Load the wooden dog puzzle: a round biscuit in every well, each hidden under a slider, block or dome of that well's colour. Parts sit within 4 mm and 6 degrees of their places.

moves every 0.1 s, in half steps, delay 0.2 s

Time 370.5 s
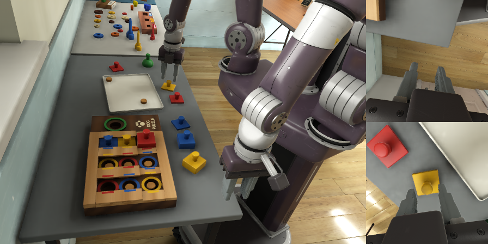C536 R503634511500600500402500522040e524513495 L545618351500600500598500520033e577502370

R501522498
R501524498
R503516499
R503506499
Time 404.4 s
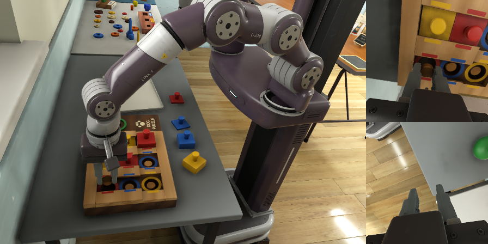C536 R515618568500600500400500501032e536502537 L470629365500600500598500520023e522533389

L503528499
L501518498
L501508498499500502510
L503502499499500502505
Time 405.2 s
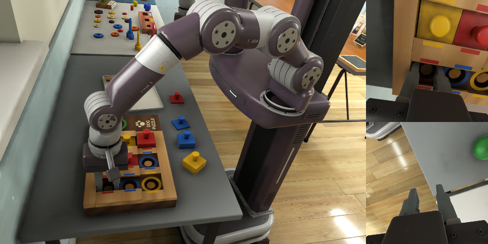C536 R515618568500600500400500501032e536502537 L471636364500600500598500520028e521537388

L502494501
L502484501
L502464501
L505446507
L514434536
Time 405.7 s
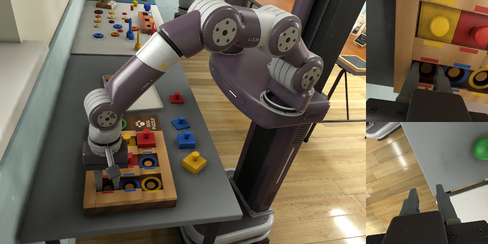C536 R515618568500600500400500501032e536502537 L471634364499600500598501520028e521536388

L524434564501500498512
L531450587
L535468596
L536486599
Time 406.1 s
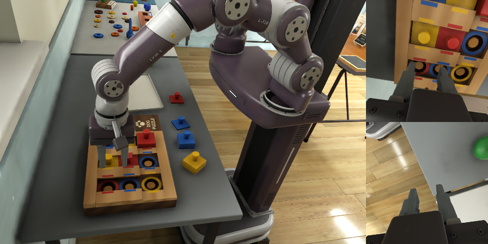C536 R515618568500600500400500501032e536502537 L474621374499600499598501520040e526525394

L537496601
L539498602
L537498601
L537500601
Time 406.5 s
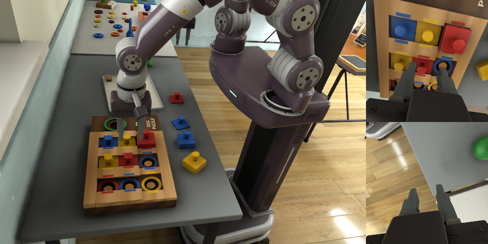C536 R515618568500600500400500501032e536502537 L481618396500600499598501520040e531516406

L537502601
L537504601
L539510602
L540518601
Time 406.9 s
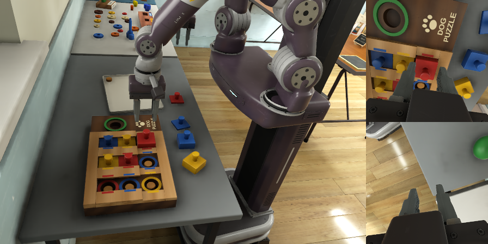C536 R515618568500600500400500501032e536502537 L488618418500600499598501520040e536511417

L538522600
L537528601
L537530601
L535532600
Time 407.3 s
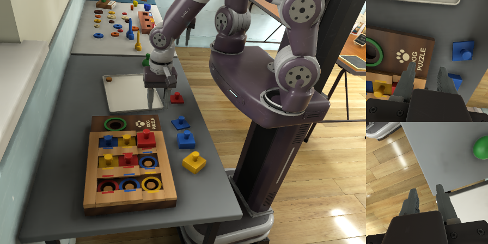C536 R515618568500600500400500501032e536502537 L496622440500600499598500520040e539511428

L537532601
L537530601
L538528600
L536524599
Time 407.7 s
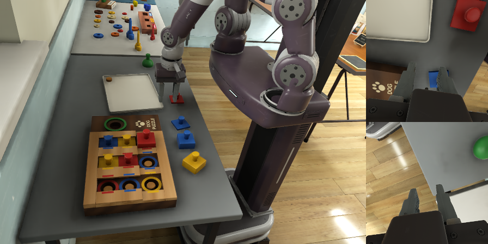C536 R515618568500600500400500501032e536502537 L504629462500600499598500520040e539515441

L534518595
L527510570
L517506544
L509502521
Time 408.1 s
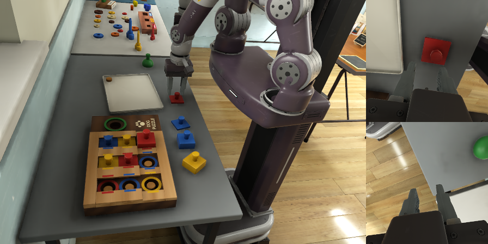C536 R515618568500600500400500501032e536502536 L511634483500600499598500520040e542520455

hold
L500498500500500500500
hold
hold
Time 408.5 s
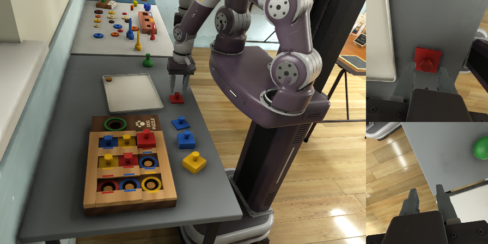C536 R515618568500600500400500501032e536502536 L512634487500600500598500520040e543522458

L500510500
L500518500
L500522500
L503524499
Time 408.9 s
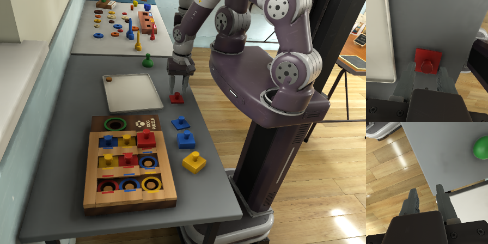C536 R515618568500600500400500501032e536502537 L512636487500600500598500520040e542523459

L503516499
L501508498
hold
hold
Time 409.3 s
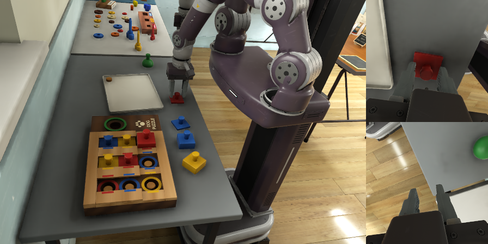C536 R515618568500600500400500501032e536502536 L512640487500600500598500520040e541526460

L500498500500500500470
hold
L501500498
hold
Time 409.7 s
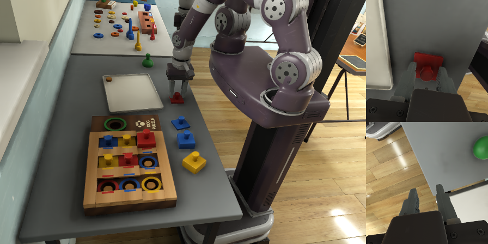C536 R515618568500600500400500501032e536502536 L512640487500600500598500520023e541526460

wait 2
R499500497 L501498498
R498500496 L501494498
R493502492500504500500 L501486498
R487504486500508500500 L501476494
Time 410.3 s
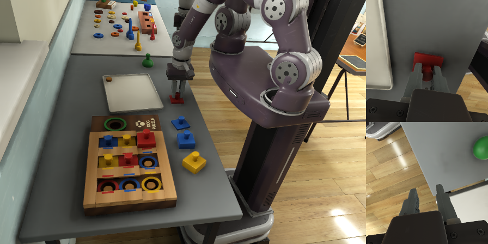C536 R515618568500600500400500501032e536502537 L512640487500600500598500520020e541526460

R476506477500512500500 L498464478
R466508471500516500500 L495454460
R456510464500520500500 L493450436502500501500
R447510456500524500500 L490448416
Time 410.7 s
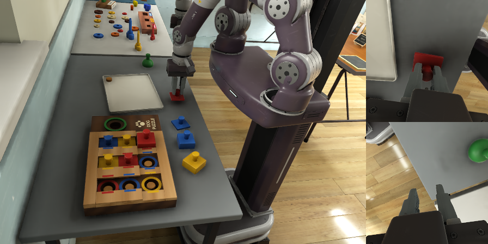C536 R511619565500600500400500508032e534503536 L512634484500600500598500520020e542522458

R441510450502528501500 L491448407
R439512449502530501500 L490448405500500500500
R436514450500530500500 L490448405
R435514449499530502500 L490450405
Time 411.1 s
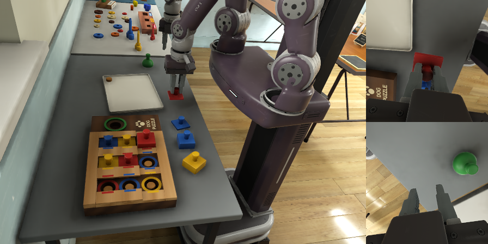C536 R499622555501600500404500527032e527505533 L509623466499600502598500520020e545512445

R436514447499530502500 L490456405498500499500
R437512448499530502500 L490464405500500500500
R437514448499530502500 L490478405
R437514448499530502500 L488488404500500500500
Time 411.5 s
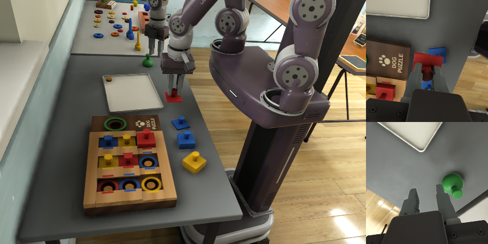C536 R484626544501600500412501548032e517508528 L507613446499600503598500520020e550504431

R435514449501530503500 L488494404
R435514449501530503500 L490498405
R436514447499530502500 L490502405
R437514448499530502500 L491508403500500500500
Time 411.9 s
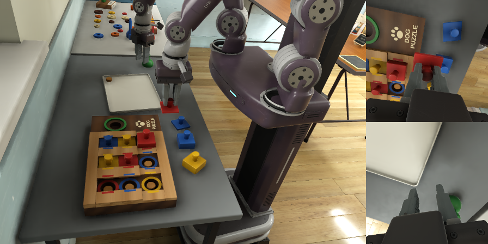C536 R470629533501600501425500566032e508513523 L504611425499600504598500520020e551502421

R436514450499530502500 L491516403
R436514450499528502500 L490526405499500502500
R438514451499528502500 L490534405499500502500
R443512454499526502500 L490540405
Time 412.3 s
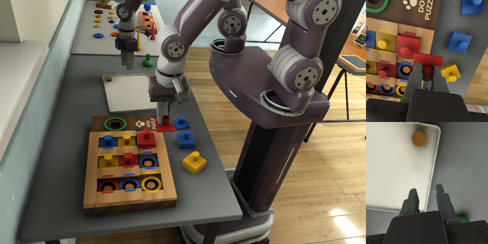C536 R456633522501600500442500581032e499520517 L502613405499600505598500520020e548504412

R451512461499522502500 L490542405499500502500
R460512468499518502500 L490540405
R472510477501514503500 L492532413499502502500
R483506486501510503500 L492524424
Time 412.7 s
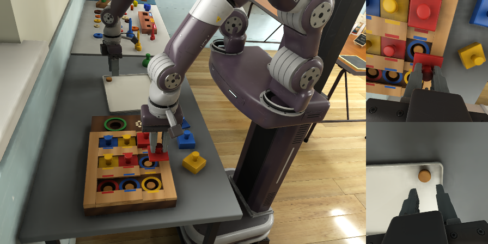C536 R444636513501600500457500590032e492527511 L499622384499600506598500520020e541510400

R491502492 L496516450500500500500
R497500498498502499500 L499508474
L500502488
hold
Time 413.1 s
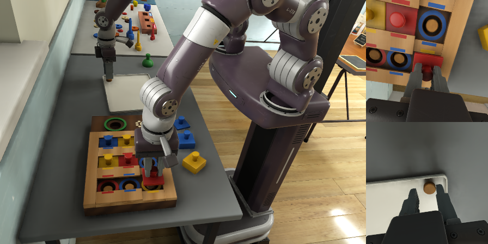C536 R440638510500600500463500593032e489531509 L498627370499600507598500520020e538517391

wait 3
L502498501
R502498501 L501498503
hold
L502498501
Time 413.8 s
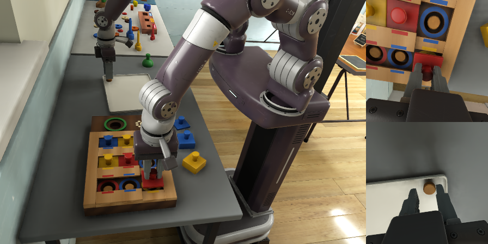C536 R440638510501600500463501593032e489531509 L497627370499600506598500520020e538518390

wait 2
L502500501
L502504501
L502508501
L500508500
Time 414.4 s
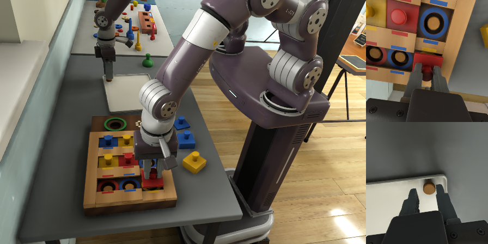C536 R440638510501600500463501593032e489531509 L497627370499600506598500520020e538518390

L499508497
L500508496
L502508497497500501500
L503508502491500500500
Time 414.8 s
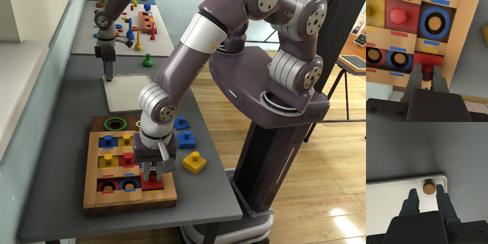C536 R440638510501600500463501593032e489531509 L497629370499600506598500520020e537519389

L502506504489500499500
L501504503491500500500
L499502502
L496500500
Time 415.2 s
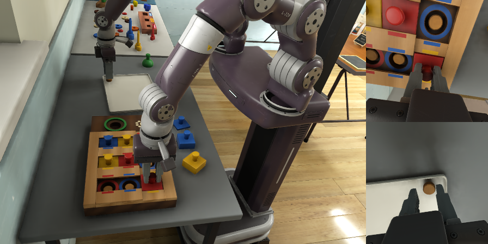C536 R440638510501600500463501593032e489531509 L497631370499600501598501520020e536520391

L495498497
L498498499500500500500
hold
L502498501
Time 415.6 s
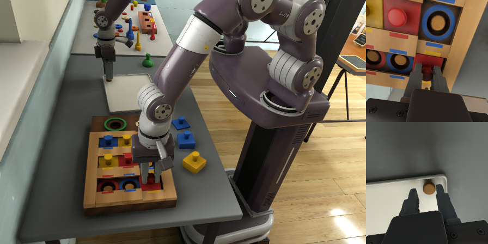C536 R440638510501600500463501593032e489531509 L496632370500600500598501520020e535520391

hold
L498498499
L494498499
R502498501 L477498496
R502500505 L453498489
R502504505502500501500 L430498486
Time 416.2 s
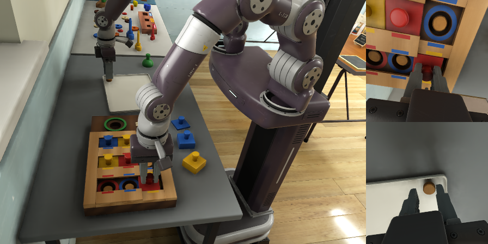C536 R440638510500600500463501593032e489531509 L495632370500600499598501520020e534521391

R501508503 L415498484
R502510501 L419498484
R502514501 L436498487
R503512502 L458498492
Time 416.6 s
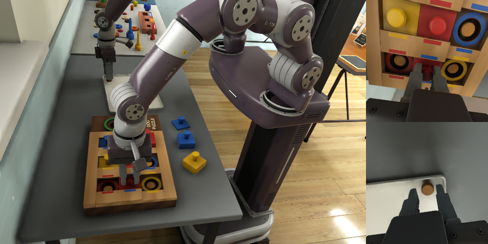C536 R440639511500600500463500593032e488532509 L481632367500600500598500520020e527528390

R503506502 L481498496
R503502499 L497498498
hold
L500498500
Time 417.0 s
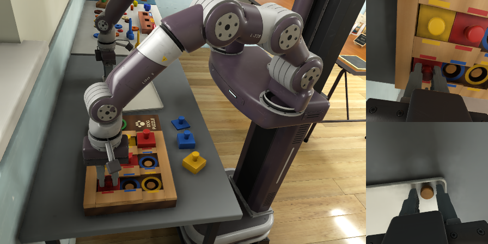C536 R440642511500600500463500593032e488534509 L471632365500600500598500520020e522534389

R502498501500500500487 L500498500500500500513
hold
hold
hold
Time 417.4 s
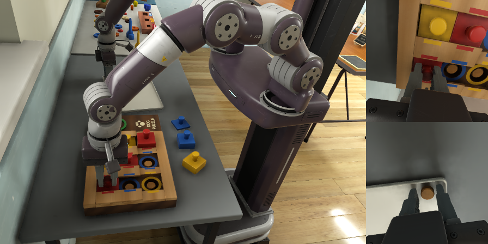C536 R440642511500600500463500593024e488534509 L470632365500600500598501520028e522534389

hold
R503498499499500502496
hold
hold
hold
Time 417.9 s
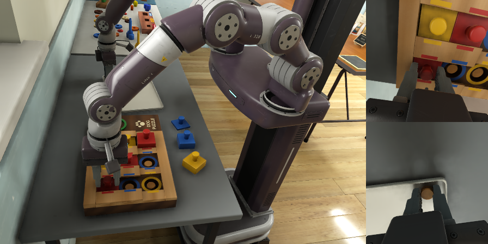C536 R440642511500600500463500593023e488534509 L470632365500600499598500520033e522534389

R500492500 L500496500
R501482498 L500490500
R504462489500496500500 L502480501
R509444475500488500500 L505470503
R515440453500476500500 L511468509
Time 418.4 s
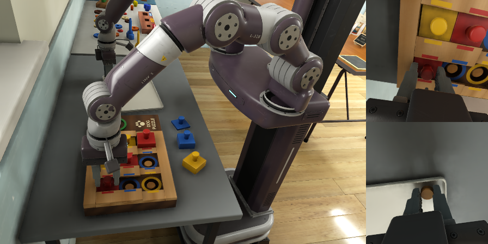C536 R440640511500600500463500593023e488533509 L470631365500600499598500520033e522534389

R520450433501468498500 L518474517
R523470423501464498500 L531484531
R524488422498462499500 L542492544500500500507
R523496423498462499500 L552496559
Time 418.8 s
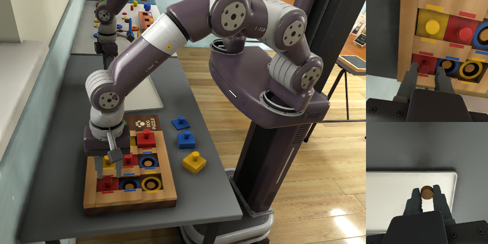C536 R443629501499600501449499586023e493524504 L472625367499600499598501520033e525529391

R523498423498462499500 L561498567501502498500
R526498423498462499500 L563498570
R524498422498462499500 L564498569
R523498423497462501500 L564498569
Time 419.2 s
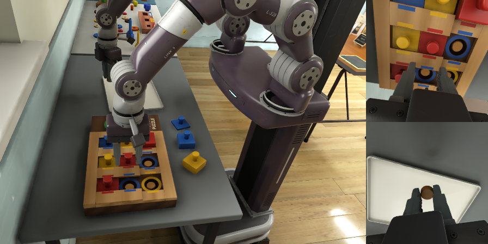C536 R447628484500600501426500568023e496522494 L483624378499600499598501519040e531520398

R523500423499462502500 L563498570
R524500422500462500500 L563500570
R524498422498462499500 L563502570501502498500
R521498422498462499500 L563506570
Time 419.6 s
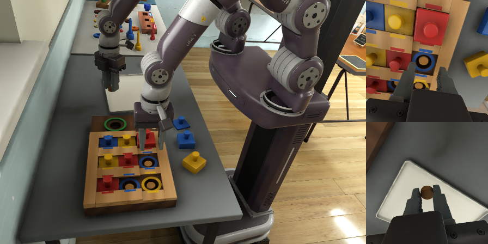C536 R452628467500600501410499544023e499522485 L496624394499600499598501519040e538512406

R523500423498462499500 L563510570
R523504423497462501500 L563516568
R523510423497462501500 L559518563
R523512423500462500500 L547518552
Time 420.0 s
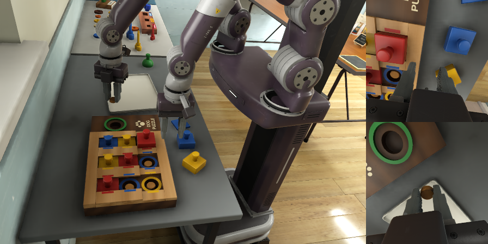C536 R457628449500600501401500516023e502525475 L509626409499600499598501518040e545508414

R520512428500464500500 L535514540
R514510446497474501500 L522508526
R510506466497484501500 L511504513
hold
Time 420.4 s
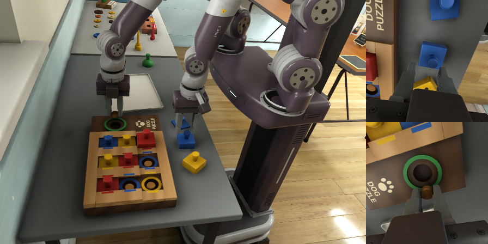C536 R462630433500600501401501487023e504530466 L519630420500600499598501518040e547508420

R501498498
R502498501
L502498501500502500500
hold
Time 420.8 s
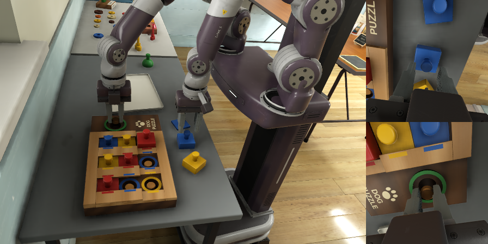C536 R463631428500600500402500480023e504531463 L521630422500600500598500518040e547508421

L501500503
R500506500 L501508503
R499512497499500502500 L501516503
R499518497 L500522500
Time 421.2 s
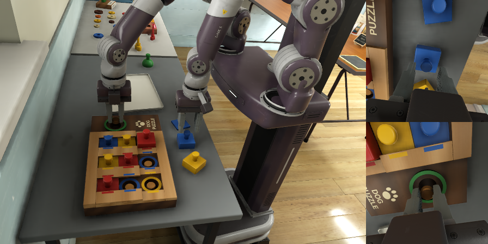C536 R463631428500600500402500480023e504531463 L521630422500600500598500517040e547508421

R501518498 L502524501
R502512501 L502516501
R502504501 L502506501
hold
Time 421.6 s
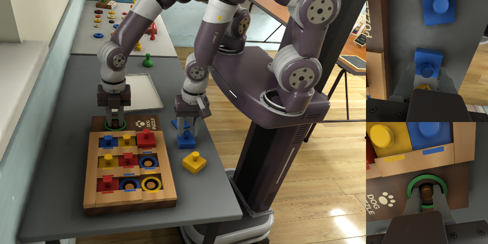C536 R462635427499600500402500480023e504534462 L521635422500600500598500517040e543512421

L502500501
R502498501500500500510 L502500501500500500470
R502498501500500500505
R502500501
